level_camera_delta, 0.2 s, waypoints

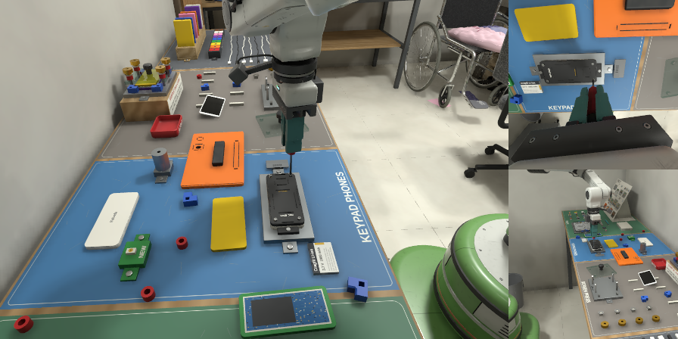R 55 304 477, 0 100 0, -19 0 98, 15. Base. Camera 1208, -3 61 79, 100 4 0

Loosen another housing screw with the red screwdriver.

R501504501500508500485 B500500500
